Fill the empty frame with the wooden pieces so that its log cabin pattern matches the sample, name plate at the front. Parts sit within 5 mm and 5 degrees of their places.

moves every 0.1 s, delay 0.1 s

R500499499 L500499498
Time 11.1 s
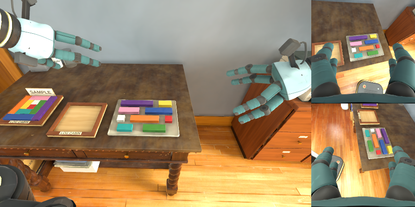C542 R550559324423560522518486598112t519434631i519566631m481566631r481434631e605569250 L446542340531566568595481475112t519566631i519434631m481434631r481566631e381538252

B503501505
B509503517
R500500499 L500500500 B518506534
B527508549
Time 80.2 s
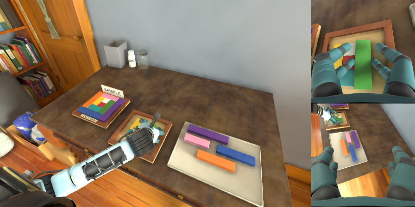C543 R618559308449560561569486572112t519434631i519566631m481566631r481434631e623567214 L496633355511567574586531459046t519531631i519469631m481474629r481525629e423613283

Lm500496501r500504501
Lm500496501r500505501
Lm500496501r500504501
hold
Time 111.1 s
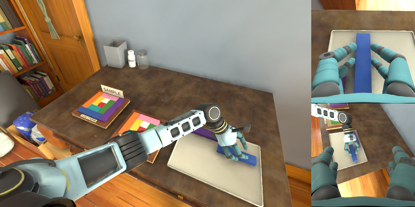C543 R618559308449560561569486572112t519434631i519566631m481566631r481434631e623567214 L584633328565569469458500409026t519522631i519480631m481475632r481525632e481595306

L451464505m500504499e458508514
L438477507m500504499r500496499e447513511
L430489508e441514507
L426495508m500505499r500495499
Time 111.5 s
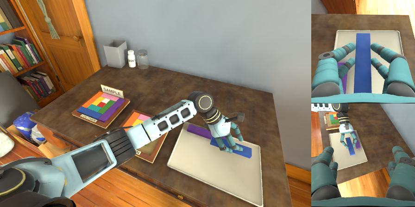C543 R618559308448560561568486572112t519434631i519566631m481566631r481434631e623567214 L572621329566569470458500409028t519522631i519478631m481476632r481524632e470597310

L425498508
L424500508m500505498r500495498
L424500508r500494498
L424500508m500506498
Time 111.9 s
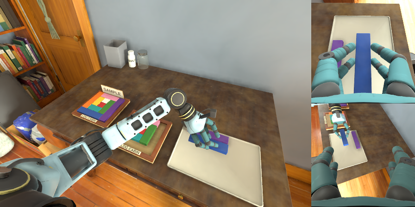C543 R618559308448560561568486572112t519434631i519566631m481566631r481434631e623567214 L551620332566569470458500409028t519522631i519478631m481476632r481524632e451602310

L424500508
L424500508r500494499
L424500508m500507499
L425500509r500493499
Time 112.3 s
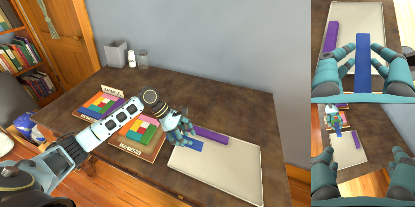C543 R618559308448560561568486572112t519434631i519566631m481566631r481434631e623567214 L528620335566569470458500409028t519522631i519478631m481476631r481524631e433602306

L425500509
L425500509m500507498r500493498
L424500508m500508498
L425501508r500492498
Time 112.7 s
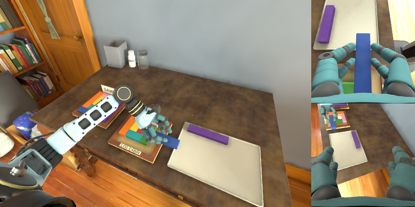C543 R618559308448560561568486572112t519434631i519566631m481566631r481434631e623567214 L506620338566569470458500409028t519522631i519478631m481476631r481524631e417598301

L426503508
L433509508m500508498
L446518506
L463521504m500509498r500491498
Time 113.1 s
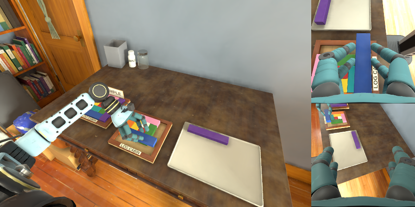C543 R618559308449560561568486572112t519434631i519566631m481566631r481434631e624567214 L484621340566569470458500409028t519522631i519478631m481476631r481524631e404592295

L479516502
L490509500
hold
hold
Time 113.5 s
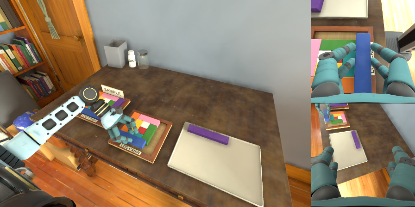C543 R618559308449560561568486572112t519434631i519566631m481566631r481434631e624567214 L475626341566569469458500409028t519522631i519478631m481476631r481524631e402591292

Lm500510497r500490497
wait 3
L500499499
Lm500511497
Lr500489497
hold
L500500499
hold
hold
L501504499m500512497r500488497
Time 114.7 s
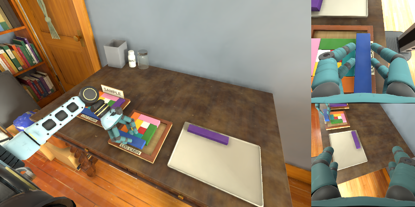C543 R618559308449560561569486572112t519434631i519566631m481566631r481434631e624567214 L475626341565569469458500409028t519522631i519478631m481476631r481524631e402591291

L502509499
L502511499
L502511499
L501508500501500500500
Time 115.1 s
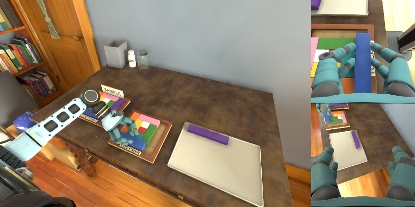C543 R618559308449560561569486572112t519434631i519566631m481566631r481434631e624567214 L476628341565569469458500409028t519522631i519478631m481477631r481523631e402592291

L501506502502500499500
L501503501504500499500r500487497
L500502500506500498500m500513497
L499502498508500496500m500513496r500487496
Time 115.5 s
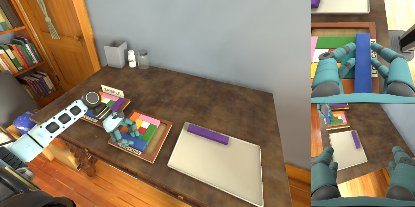C543 R618559308449560561568486572112t519434631i519566631m481566631r481434631e624567214 L476631342566569471458502409028t519522631i519478631m481477631r481523631e403593291

L498502497510500495500
L498502496510500495500
L498502496509500496500r500486496
Lm500513496
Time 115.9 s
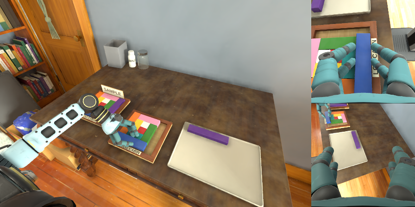C543 R618559308449560561568486572112t519434631i519566631m481566631r481434631e624567214 L476632342569569477458513410028t519522631i519478631m481477631r481524631e401594288

hold
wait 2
Lr500485495
hold
Lt500506500i500494500m500508497r500491496
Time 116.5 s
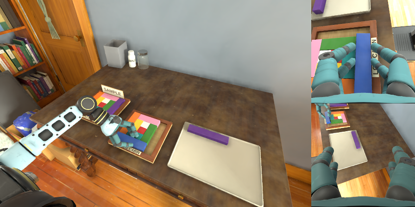C543 R618559308449560561568486572112t519434631i519566631m481566631r481434631e624567214 L476632341570568480458517411028t519522631i519478631m481477631r481523631e400594285

Lt500509500i500491500m500504497r500495497
L499499500m500503497r500497497
Lm500502498r500498498
Lm500501499r500499499
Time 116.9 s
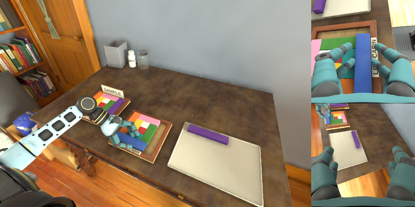C543 R618559308449560561568486572112t519434631i519566631m481566631r481434631e624567214 L476632341570568480458517411044t519530631i519470631m481476630r481524630e400594285

Lm500499500r500500499
Lm500498500r500501500
Lm500497501r500502501
Lm500496501r500504502
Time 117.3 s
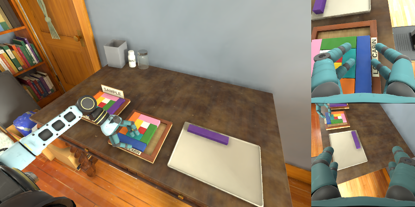C543 R618559308449560561568486572112t519434631i519566631m481566631r481434631e624567214 L476632341570568480458517411046t519531631i519469631m481474630r481525629e400594285

Lm500495501r500505502
Lr500504501
L500497499t500499500i500501500m500498501
L503486499r500501500
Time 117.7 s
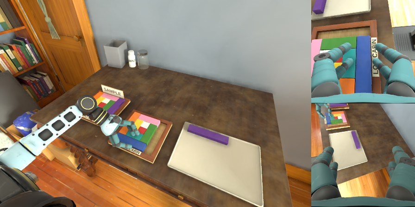C543 R618559308449560561569486572112t519434631i519566631m481566631r481434631e624567214 L476632341570568480458517411046t519531631i519469631m481470631r481530631e400594285

L508473500
L523466503499500500500
L540466507498500501500
L556475510497500501500
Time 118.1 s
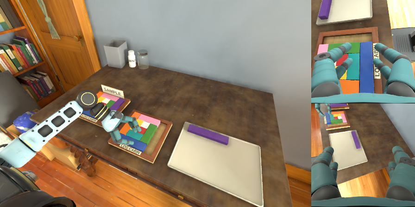C543 R618559308449560561569486572112t519434631i519566631m481566631r481434631e624567214 L479625342570569480458516411045t519530631i519470631m481469631r481530631e400593287

L566485512496500501500
L571493512496500501500
L573496512496500501500
L574498512497500501500
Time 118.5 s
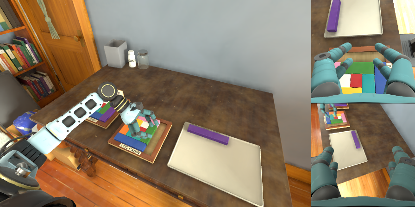C543 R618559308449561561569486572112t519434631i519566631m481566631r481434631e623567214 L498620346569569476458512410045t519530631i519470631m481469631r481530631e410595299

L574498512497500501500
L575498512497499501500
L575498512497499501500
L575499512497499501500
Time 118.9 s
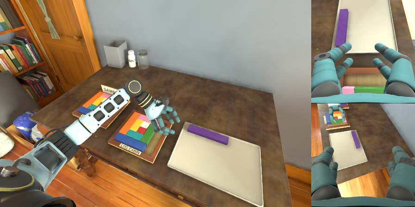C543 R618559308449561561569486571112t519434631i519566631m481566631r481434631e623567214 L518620349568568474457508410045t519530631i519470631m481469631r481530631e429598309

L575499512497500501500
L574501511497500502500
L572504511497500502500
L561511509
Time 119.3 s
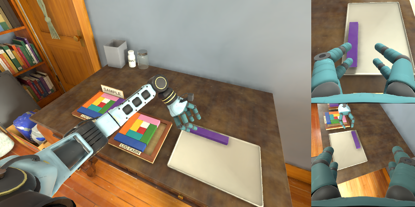C543 R618559308449561561569486571112t519434631i519566631m481566631r481434631e623567214 L543620354567568470457503410045t519530631i519470631m481469631r481530631e450595315

L547518506498499501500
L528517503
hold
hold
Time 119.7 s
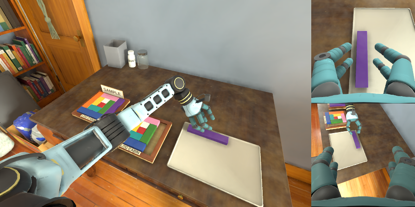C543 R618559307449560561569486571112t519434631i519566631m481566631r481434631e623567214 L557624356566568469457500410045t519530631i519470631m481469631r481530631e467589317

L501502499
hold
hold
L505506497
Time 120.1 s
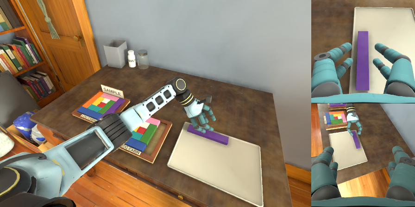C543 R618559308449560561569486572112t519434631i519566631m481566631r481434631e623567214 L558625356566568469458500409045t519530631i519470631m481469631r481530631e469589316

L510512495
L513520493
L512524493
L508524495
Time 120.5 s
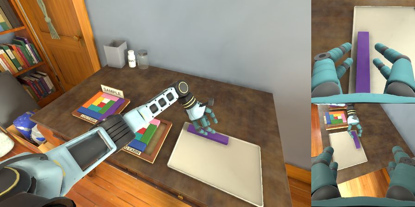C543 R618559308449560561569486572112t519434631i519566631m481566631r481434631e623567214 L560628355566568469458500409045t519530631i519470631m481469631r481530631e472588316

L503521497
L501514498
L499508499
hold
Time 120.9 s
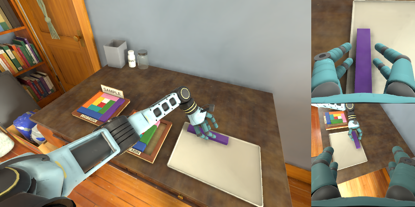C543 R618559308449560561569486572112t519434631i519566631m481566631r481434631e623567214 L563636354566568469458500409045t519530631i519470631m481469631r481530631e475588314

hold
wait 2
L498499499t500495500i500506500m500505500r500495500
hold
Lt500495500i500506500m500506500r500495500
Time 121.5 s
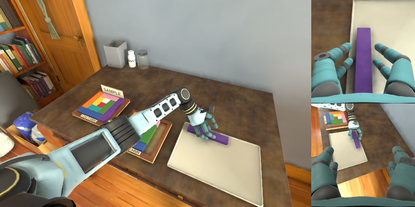C543 R618559308449560561569486572112t519434631i519566631m481566631r481434631e623567214 L563636354566569469458500409043t519529631i519471631m481470631r481529631e475588314

L498499498t500498500i500501500m500503500r500498500
Lt500492498i500513497m500513497r500488497
Lt500483494i500526490m500526490r500474490
L498499499t500477491i500534483m500535483r500465484
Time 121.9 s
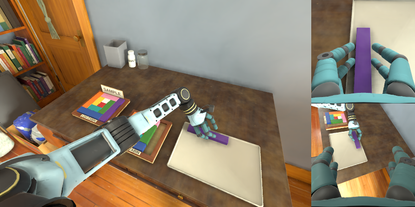C543 R618559308449560561569486572112t519434631i519566631m481566631r481434631e623567214 L563636354566569469458500409030t519523631i519477631m481476631r481524631e475589314

L498497499t500505502i500492502m500501500r500499500
L498487499r500499501
L497476499500499500500r500499501
L495468499500493500500
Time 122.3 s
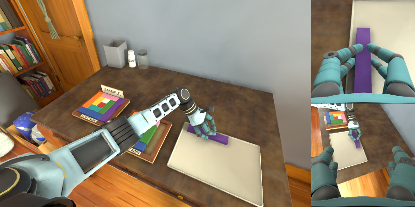C543 R618559308449560561569486572112t519434631i519566631m481566631r481434631e623567214 L562636354566569469458500409014t519518630i519487628m481476631r481524631e475589314

L491465499500486500500r500497500
L484467498500480500500r500496499
L477471497500477499500m500503500
L471478496500475499500r500496499e449522494
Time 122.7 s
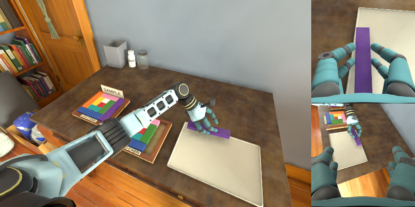C543 R618559307448560561568486572112t519434631i519566631m481566631r481434631e623567214 L561626354569569477468500405028t519522631i519478631m481476631r481525632e467593314

L467485495500475499500m500504499r500496499
L465490495500474499500m500505499r500495499
L464494495500474499500
L463497495499474499500m500505499r500495498
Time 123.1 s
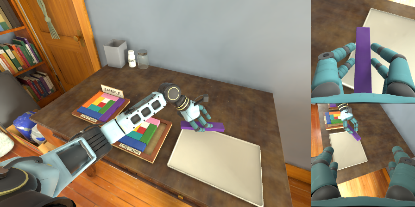C543 R618559308448560561568486572112t519434631i519566631m481566631r481434631e623567214 L553621354572569494491501400028t519522631i519478631m481475632r481524632e451599312

L462498495499474499500
L462499496500474499500m500506498r500494498
L462500496500474500500
L462499496500474500500
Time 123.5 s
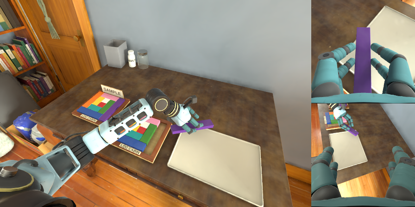C543 R618559308448560561568486572112t519434631i519566631m481566631r481434631e623567214 L541620353571568516522500402028t519522631i519478631m481476632r481524631e438604307

L462499496500474500500m500507498
L463499496500474500500
L462500497500474500500r500493498
L462500497500474500500m500507498
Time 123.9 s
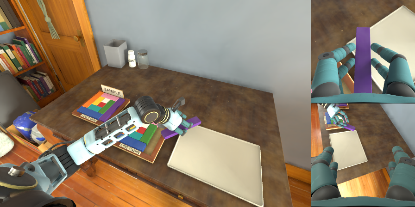C543 R618559308448560561568486572112t519434631i519566631m481566631r481434631e623567214 L529620353564568535548500412028t519522631i519478631m481476631r481524631e429606300

L462500497500474500500m500508498
L462501497500474500500
L462502497500473500500e489506480
L463505497500473500500r500492498
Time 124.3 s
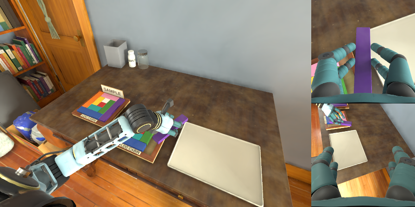C543 R618559308449560561568486572112t519434631i519566631m481566631r481434631e623567214 L519620352555568549567500426028t519522631i519478631m481476631r481524631e424608293

L464508497500474500500m500509498
L470515497500478500500
L478519497500482501500
L486517498m500509498
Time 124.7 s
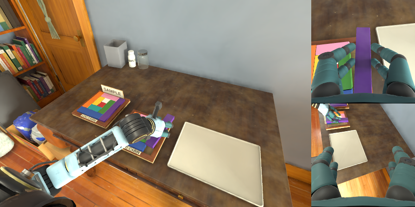C543 R618559308449560561568486572112t519434631i519566631m481566631r481434631e623567214 L508621352540568562584500446028t519522631i519478631m481476631r481524631e421610287

Lr500491498
Lm500510498
L498501500500499500500
hold
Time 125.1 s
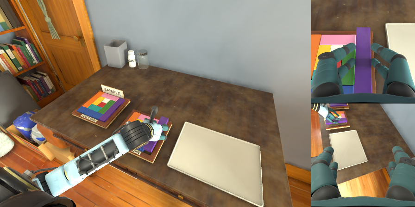C543 R618559308449560561569486572112t519434631i519566631m481566631r481434631e623567214 L504626352531568566590500457028t519522631i519478631m481476631r481524631e421612283

Lr500490498
Lm500510498
Lr500489498
L499502499499500500500
L498507498m500511497
L498511498498500500500
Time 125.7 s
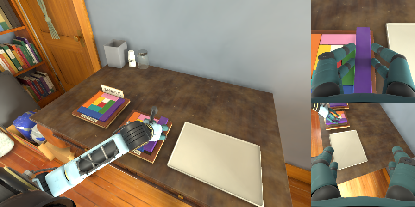C543 R618559308449560561569486572112t519434631i519566631m481566631r481434631e623567214 L504626352531568566591500458028t519522631i519478631m481476632r481524632e421612283

L498512499498500501500
L498510500r500489497
L497507501499500502500
L497504501499500503500m500512496r500488497
